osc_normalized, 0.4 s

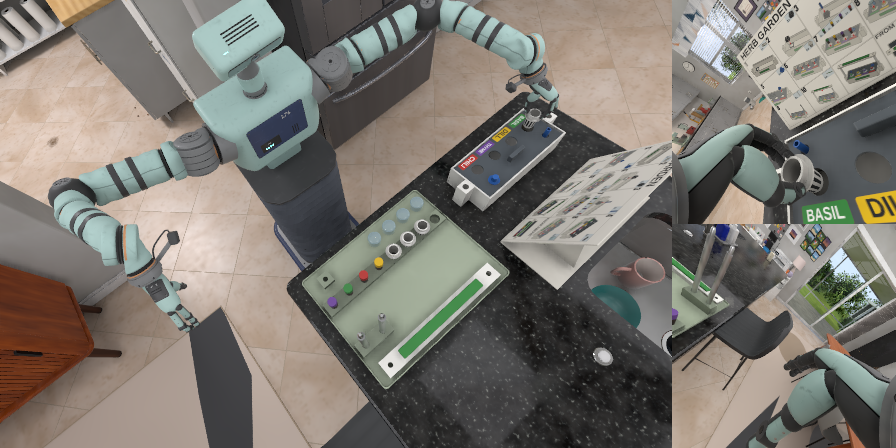R 416 -438 1189, 0 0 -100, 98 -18 0, 81, tips 13 -10 103, 18 89 104, 3 90 105. L 503 650 1059, 0 0 -100, -88 -47 0, 28, tips 12 -18 104, 21 -58 106, 6 -58 105. Base. Camera 795 -179 1904, -41 15 -90, 59 80 -13

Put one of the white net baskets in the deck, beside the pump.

[0.000, 0.000, 0.000, 0.000, 0.000, 0.000, -1.00, 0.000, 0.000, 0.000, 0.000, 0.000, 0.000, 0.000, 0.000, 0.000, 0.002, 0.003, -0.060, -0.011, -0.027, 0.000, 0.68, 0.000, 0.000, 0.000, 0.000, 0.000, 0.000, 0.000, 0.000, 0.000, 0.000, 0.000, 0.000]
